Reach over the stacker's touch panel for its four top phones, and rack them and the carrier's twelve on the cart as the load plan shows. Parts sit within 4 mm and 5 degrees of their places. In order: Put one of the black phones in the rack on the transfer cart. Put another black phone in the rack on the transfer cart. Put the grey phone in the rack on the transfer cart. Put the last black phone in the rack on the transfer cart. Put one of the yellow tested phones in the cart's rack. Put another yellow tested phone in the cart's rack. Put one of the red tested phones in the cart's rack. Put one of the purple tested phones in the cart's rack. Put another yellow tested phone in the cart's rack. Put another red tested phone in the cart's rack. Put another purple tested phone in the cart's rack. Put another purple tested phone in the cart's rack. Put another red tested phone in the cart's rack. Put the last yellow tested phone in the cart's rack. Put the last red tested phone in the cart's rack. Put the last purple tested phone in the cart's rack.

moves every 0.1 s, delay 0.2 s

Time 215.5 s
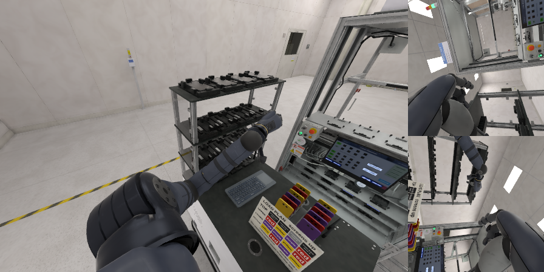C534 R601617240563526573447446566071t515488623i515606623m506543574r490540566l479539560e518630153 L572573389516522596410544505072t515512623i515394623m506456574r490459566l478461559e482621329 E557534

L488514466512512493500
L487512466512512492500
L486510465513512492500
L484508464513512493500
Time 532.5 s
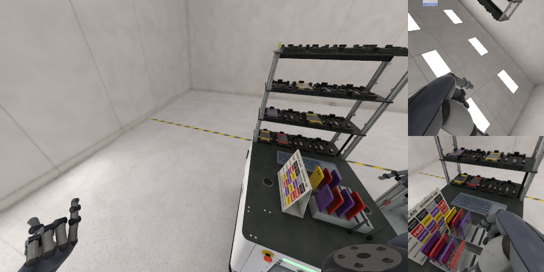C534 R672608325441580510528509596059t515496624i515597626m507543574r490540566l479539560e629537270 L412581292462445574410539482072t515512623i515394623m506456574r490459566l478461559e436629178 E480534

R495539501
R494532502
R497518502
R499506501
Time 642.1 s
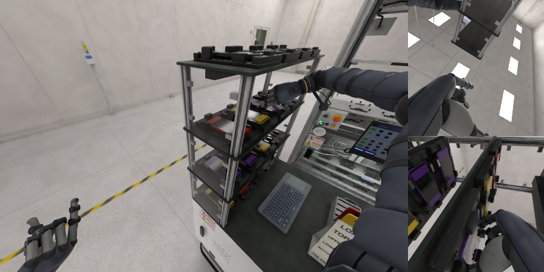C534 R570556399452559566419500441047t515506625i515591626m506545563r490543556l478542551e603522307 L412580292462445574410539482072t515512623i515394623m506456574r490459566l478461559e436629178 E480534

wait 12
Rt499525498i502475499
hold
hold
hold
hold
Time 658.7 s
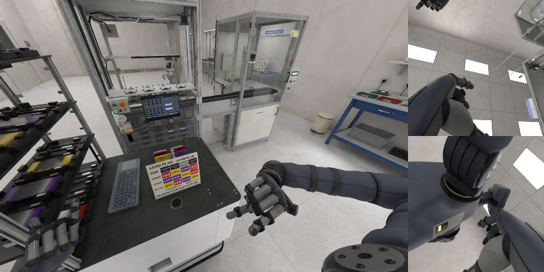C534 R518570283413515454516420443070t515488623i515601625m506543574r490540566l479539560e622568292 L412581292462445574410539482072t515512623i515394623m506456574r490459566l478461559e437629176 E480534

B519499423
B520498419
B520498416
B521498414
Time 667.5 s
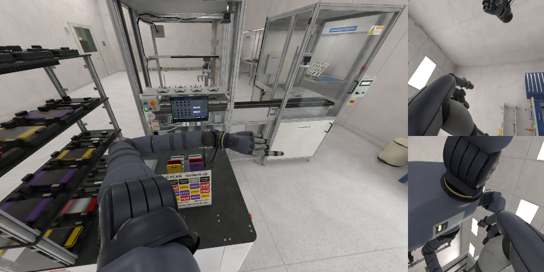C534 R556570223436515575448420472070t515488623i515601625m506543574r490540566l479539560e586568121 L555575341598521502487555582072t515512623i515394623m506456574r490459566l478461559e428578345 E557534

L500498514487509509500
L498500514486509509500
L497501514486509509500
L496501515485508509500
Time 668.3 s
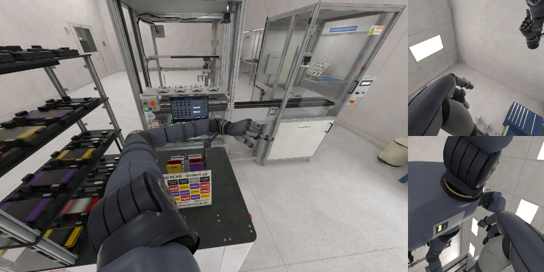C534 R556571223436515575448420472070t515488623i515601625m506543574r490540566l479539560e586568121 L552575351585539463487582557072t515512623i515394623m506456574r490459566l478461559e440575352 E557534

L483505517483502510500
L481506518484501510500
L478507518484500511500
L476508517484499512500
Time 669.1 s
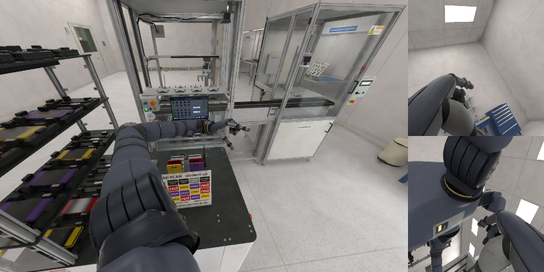C534 R556571223436515575448420472070t515488623i515601625m506543574r490540566l479539560e586568121 L534581366571540443460591514072t515512623i515394623m506456574r490459566l478461559e435567352 E557534

L466510517490495516500
L465510517492495517500
L463510516493496518500
L463511516494496518500
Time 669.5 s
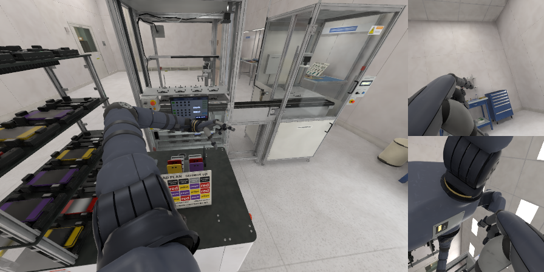C534 R556571223436515575448420472070t515488623i515601625m506543574r490540566l479539560e586568121 L520585373566547441440580496072t515512623i515394623m506456574r490459566l478461559e433548351 E557534

L463511515495497518500
L462512515496498519500
L462512515497498520500
L462511515498499520500
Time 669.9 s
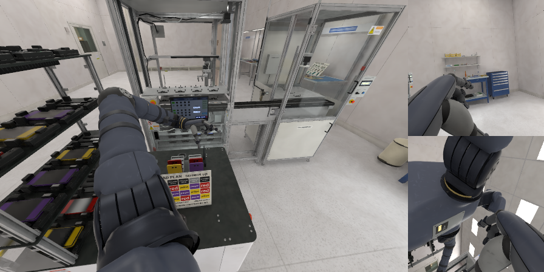C534 R556571223436515575448420472070t515488623i515601625m506543574r490540566l479539560e586568121 L503590380555558440421560486072t515512623i515394623m506456574r490459566l478461559e435536349 E557534

L462512514498499520500
L462512514499500520500
L462512514500501519500
L463512514501502519500
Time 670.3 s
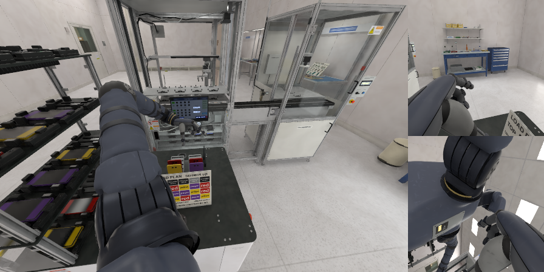C534 R556571223436515575448420472070t515488623i515601625m506543574r490540566l479539560e586568121 L486596387538570439408535483072t515512623i515394623m506456574r490459566l478461559e437532349 E557534

L463512513501503520500
L463512513501504520500
L467511511501503517500
L473509509501502514500
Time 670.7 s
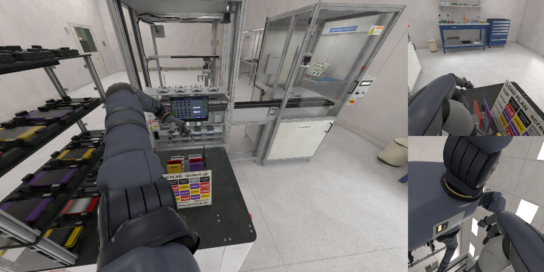C534 R556571223436515575448420472070t515488623i515601625m506543574r490540566l479539560e586568121 L469601393514578439401507486072t515512623i515394623m506456574r490459566l478461559e440533351 E557534

L484506506501502509500
L494502502500501504500
L499500500
hold
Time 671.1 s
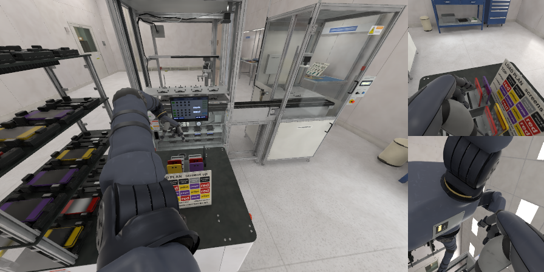C534 R556571223436515575448420472070t515488623i515601625m506543574r490540566l479539560e586568121 L459605396499579439401490489072t515512623i515394623m506456574r490459566l478461559e443538353 E557534

hold
R500502500 L501502500
R500508500e500509500 L501508500e503507501
R500516500e500517500 L500516500e503515500
R500520500e500521500 L500521500e501521500
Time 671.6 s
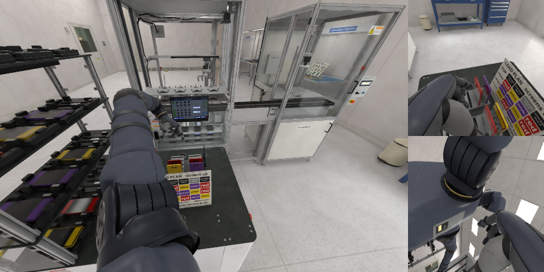C534 R556571223436515575448420472070t515488623i515601625m506543574r490540566l479539560e586568121 L459605396499579439401490489072t515512623i515394623m506456574r490459566l478461559e443538354 E557534

R500519500e500520500 L500519500e500519500
R500514500e500514500 L500513500e500514500
L500505500
hold
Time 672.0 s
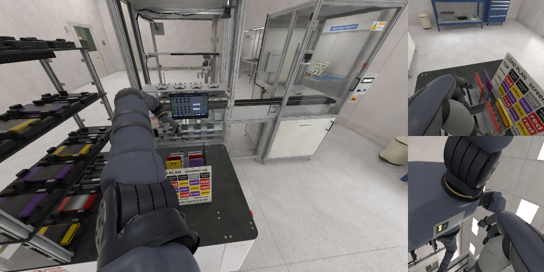C534 R556571223436515575448420472070t515488623i515601625m506543574r490540566l479539560e586568121 L459605396499579439401490489072t515512623i515394623m506456574r490459566l478461559e443538354 E557534

hold
hold
R500500500
hold
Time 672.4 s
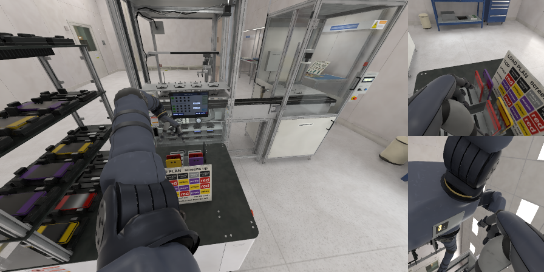C534 R556571223436515575448420472070t515488623i515601625m506543574r490540566l479539560e586568121 L459605396499579439401490489072t515512623i515394623m506456574r490459566l478461559e443538354 E557534

L500503499
L500513499
L500525498
L499533498
L500535499
L500532499
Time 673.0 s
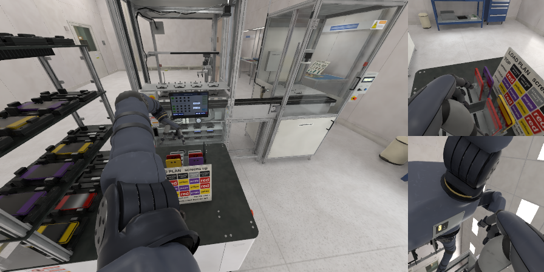C534 R556571223436515575448420472070t515488623i515601625m506543574r490540566l479539560e586568121 L459610396499579439401490489072t515512623i515394623m506456574r490459566l478461559e443541355 E557534

L500526499
L500514500501500500500
hold
hold
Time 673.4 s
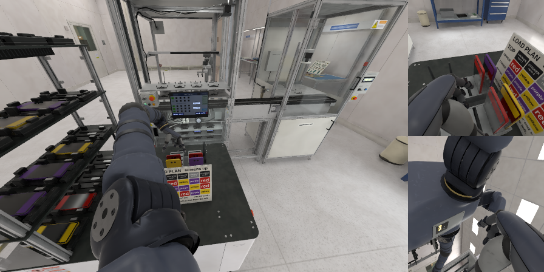C534 R556571223436515575448420472070t515488623i515601625m506543574r490540566l479539560e586568121 L459624395499579439401490489072t515512623i515394623m506456574r490459566l478461559e442550355 E557534

hold
hold
hold
hold
hold
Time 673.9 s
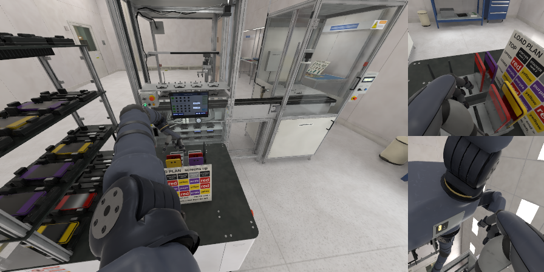C534 R556571223436515575448420472070t515488623i515601625m506543574r490540566l479539560e586568121 L459625395499580439401490489072t515512623i515394623m506456574r490459566l478461559e442551355 E557534

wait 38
L501509492
L502519485
L501523482
L500522483
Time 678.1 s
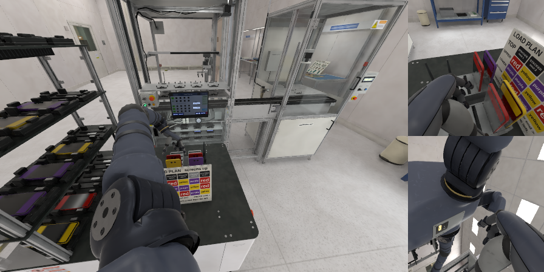C534 R556571223436515575448420472070t515488623i515601625m506543574r490540566l479539560e586568121 L459627393498579439401490489072t515512623i515394623m506456574r490459566l478461559e441551355 E557534

L499519485
L498515488
L498509493
hold
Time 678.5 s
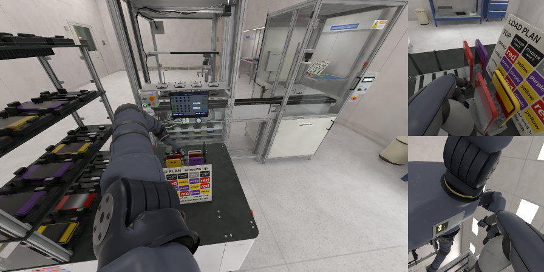C534 R556571223436515575448420472070t515488623i515601625m506543574r490540566l479539560e586568121 L459636386498579439401490489072t515512623i515394623m506456574r490459566l478461559e439550354 E557534

L500500500
hold
Lt501499500i500502501
Lt501491502i500515502
Lt500488502i500518502
Lt500485501
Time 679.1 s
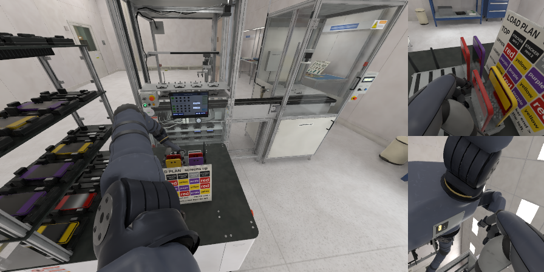C534 R556571223436515575448420472070t515488623i515601625m506543574r490540566l479539560e586568121 L459638385499579439401490489070t515511623i515395624m506456574r490459566l478461559e438550354 E557534

Lt500489500i500497500
Lt500491499i500495500
Lt500490500
Lt500494500
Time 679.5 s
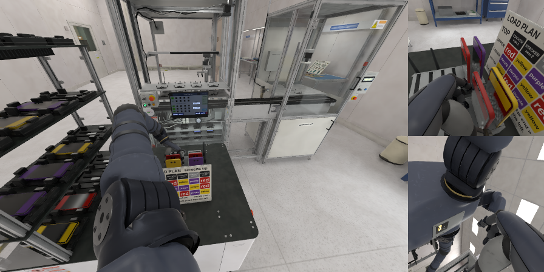C534 R556571223436515575448420472070t515488623i515601625m506543574r490540566l479539560e586568121 L459638385499580439401490489049t515495625i515405626m506456574r490459566l478461559e438550354 E557534

Lt500493500i500510501m500500499r500500499l501500499
Lt501486499i501522502m500500497r500500497l501499497
Lt501478498i501529501
Lt501477497i501526500m500500497r500500497
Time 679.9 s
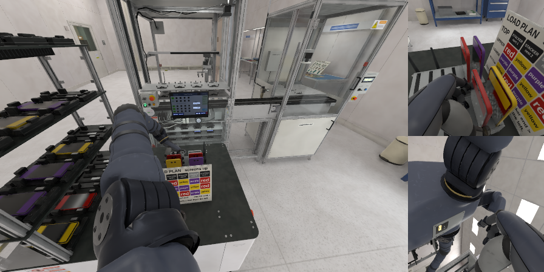C534 R556571223436515575448420472070t515488623i515601625m506543574r490540566l479539560e586568121 L459638385499580439401490489045t515490625i515404625m506456574r490459565l479461559e438550354 E557534

Lt501475497i501526500m500500497r500500497l500500498
Lm500500497l500500498
Lt502475497m500500497r500500497l500499498
Lm500500497r500499497l501499498
L500491500
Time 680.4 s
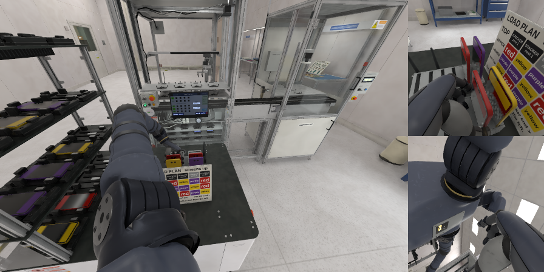C534 R556571223436515575448420472070t515488623i515601625m506543574r490540566l479539560e586568121 L459638385499580439401490489045t514491625i515407626m507456568r490460561l479460555e438550354 E557534

L500475500m500500497r500499497l500499498
L501462500
L501456500
L500454499m500499498r500499499l500500499
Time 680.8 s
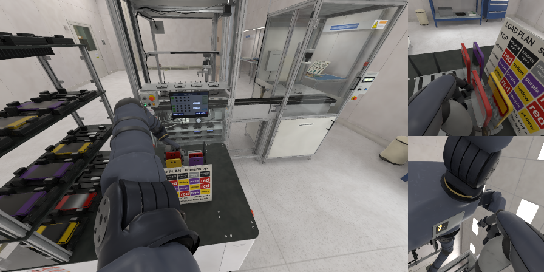C534 R556571223436515575448420472070t515488623i515601625m506543574r490540566l479539560e586568121 L459631385499580439401490489045t514491625i515407626m507456565r490459558l479459552e441545354 E557534

L500454499
L498455501501500500500
L495455503502500500500e509471491
L489459506507499501500
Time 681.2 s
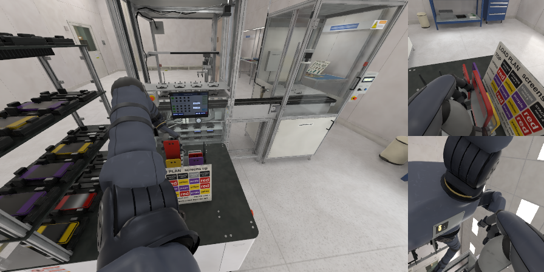C534 R556571223436515575448420472070t515488623i515601625m506543574r490540566l479539560e586568121 L459612385499580440401490489045t514491625i515407626m507455563r490458556l478459551e445530352 E557534

L481467511513498501500
L475478514517497501500
L471488516518497502500
L471494516518497502500
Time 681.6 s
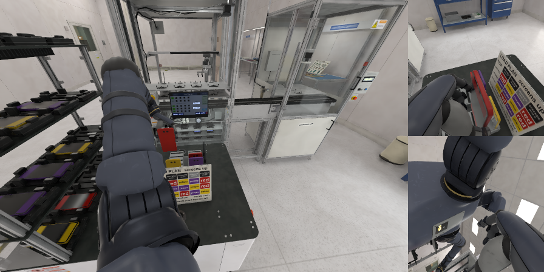C534 R556571223436515575448420472070t515488623i515601625m506543574r490540566l479539560e586568121 L452596389499588452402491485045t514491625i515407626m507455563r490458556l478459551e446517347 E557534

L471497516519497503500
L472497516519497505500
L472496515519498506500
L472496515519498506500
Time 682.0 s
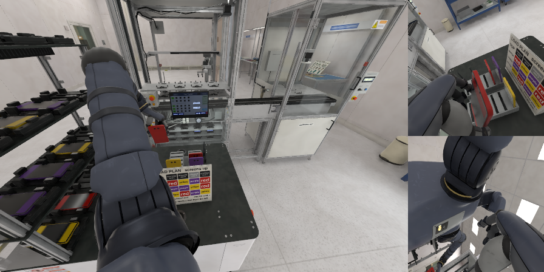C534 R556570223436515575448420472070t515488623i515601625m506543574r490540566l479539560e586568121 L440595397498597478403493478045t515491625i515407626m507455563r490458556l478459551e442512341 E557534

L472496514518497507500
L472496514517496509500
L472497514517496510500e496491490
L473497514516496510500
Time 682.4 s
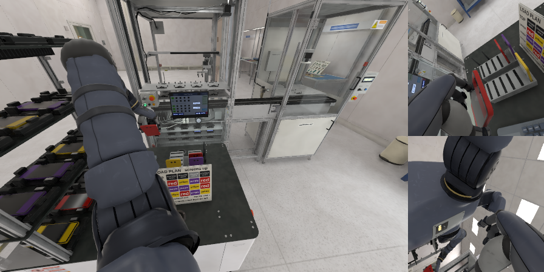C534 R556571223436515575448420472070t515488623i515601625m506543574r490540566l479539560e586568121 L428593405488599504405490471045t515491625i515407626m507455563r490458556l478459551e437508336 E557534

L474498512515495511500
L474497512515493512500
L475498511514492513500
L477498510512491513500
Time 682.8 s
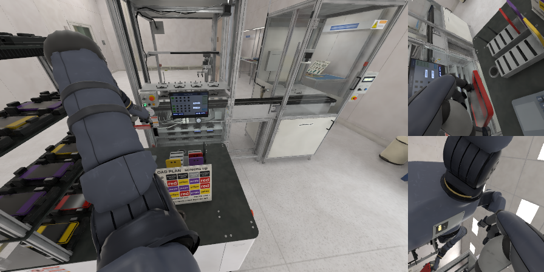C534 R556571223436515575448420472070t515488623i515601625m506543574r490540566l479539560e586568121 L415592411472593525409483461045t515491625i515407626m507455563r490458556l478459551e435505332 E557534

L478498509511490513500
L480499508510488512500
L481499507509487512500
L482499506508486511500
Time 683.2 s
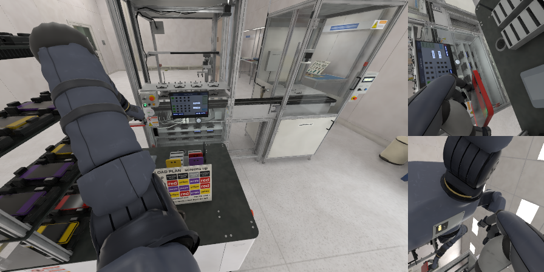C534 R556571223436515575448420472070t515488623i515601625m506543574r490540566l479539560e586568121 L404591416452580535420475446045t515491625i515407626m507455563r490458556l478459551e434503329 E557534

L484499505507485510500
L487499503507484509500
L488499502507483508500
L489500501507483506500
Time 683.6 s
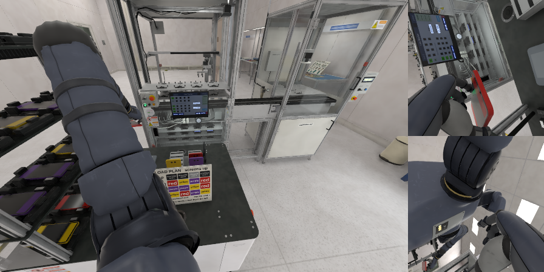C534 R556571223436515575448420472070t515488623i515601625m506543574r490540566l479539560e586568121 L396591419433567531438471427045t515491625i515407626m507455563r490458556l478459551e435502329 E557534

L489500500507483505500
L491500499506482504500
L492500499506482503500
L494499499507482502500
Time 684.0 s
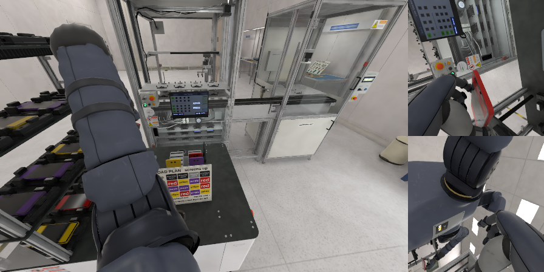C534 R556571223436515575448420472070t515488623i515601625m506543574r490540566l479539560e586568121 L391591419421559518461475411045t515491625i515407626m507455563r490458556l478459551e439503332 E557534

L494499497508482501500
L495499496508482500500
L495499495508482499500
L493499495508483499500
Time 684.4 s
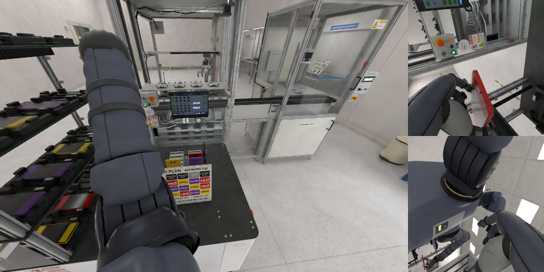C534 R556571223436515575448420472070t515488623i515601625m506543574r490540566l479539560e586568121 L387591417417556502487485402045t515491625i515407626m507455563r490458556l478459551e447504338 E557534

L490499495508483498500
L478500494507485498500
L462502492505489499500
L451503492503494500500
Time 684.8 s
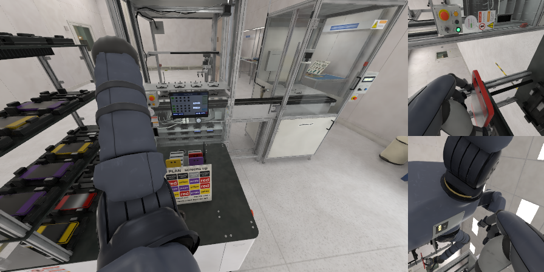C534 R556571223436515575448420472070t515488623i515601625m506543574r490540566l479539560e586568121 L384591415420559487513496401045t516491625i515407626m507455563r490458556l478459551e450507341 E557534

L449503494
L453501495
L458500495e486517504
L462500495
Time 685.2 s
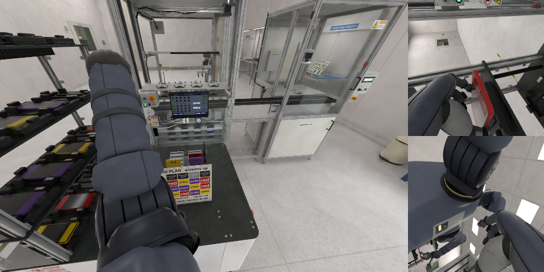C534 R556570223436515575448420472070t515488623i515601625m506543574r490540566l479539560e586568121 L364592412422560483521500402045t516491625i515407626m507455563r490458556l478459551e443513343 E557534

L467499496
L477499498
hold
hold
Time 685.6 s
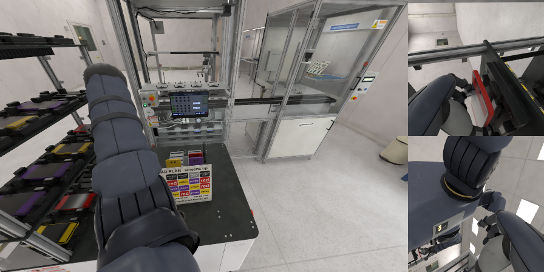C534 R556571223436515575448420472070t515488623i515601625m506543574r490540566l479539560e586568121 L348593410422560483521500402045t516491625i515407626m507455563r490458556l478459551e437520344 E557534

L501498500
hold
L496501499
L489504497500501500500
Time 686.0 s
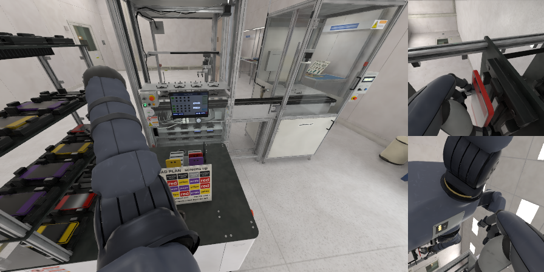C534 R556571223436515575448420472070t515488623i515601625m506543574r490540566l479539560e586568121 L347593410421560484520500402045t516491625i515407626m507455563r490458556l478459551e435521344 E557534

L487507497
L490507499
L495507500501500500500
L499509499
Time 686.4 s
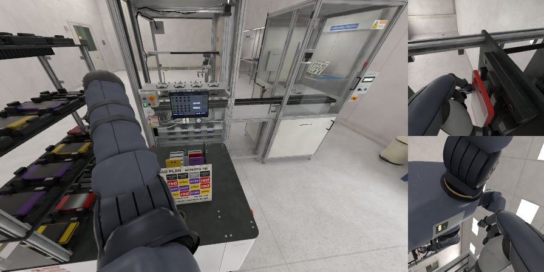C534 R556570223436515575448420472070t515488623i515601625m506543574r490540566l479539560e586568121 L343595409421560484520500402045t516491625i515407626m507455563r490458556l478459551e434524344 E557534

L500509499
L500508500
L500505500
hold
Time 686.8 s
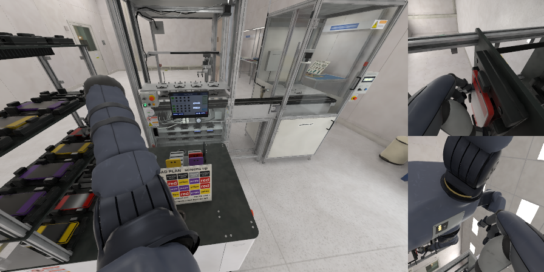C534 R556571223436515575448420472070t515488623i515601625m506543574r490540566l479539560e586568121 L342599409421560485520500402045t516491625i515407626m507455563r490458556l478459551e432527345 E557534

Lt500474496r499499499
hold
hold
hold
Lt500482499i501518501
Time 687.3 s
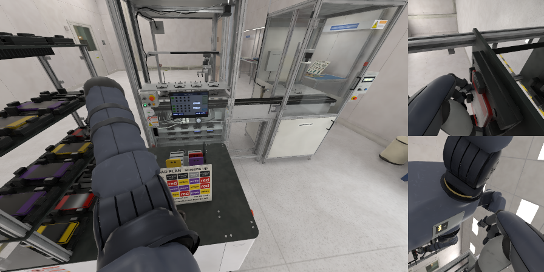C534 R556571223436515575448420472070t515488623i515601625m506543574r490540566l479539560e586568121 L342600409421560485520500402045t515491625i515406626m507455563r490457556l478459551e432528345 E557534

Lt500495500i500505501
Lt500501500i500499500
Lt500502500i500498500
Lt500503500i500497500
Lt500505500i500496500m500500501r500500501
Lt500518499i500492498m500501505r500501502l500501501
L500501500t500517498m500501506r500502506l501502505
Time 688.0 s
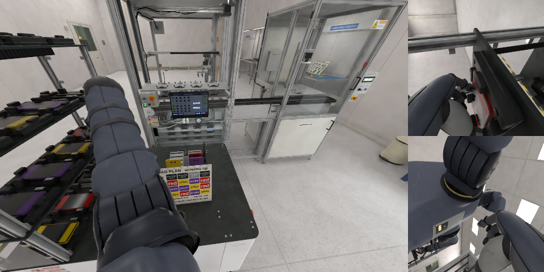C534 R556571223436515575448420472070t515488623i515601625m506543574r490540566l479539560e586568121 L342599409421560485520501402050t515494625i515403626m507455563r490457556l478459551e432528345 E557534

Lm500500506r500501504l500501504
Li500496499m500500506r500501506
Lm500500505r500501505l501501503
Lr500502504
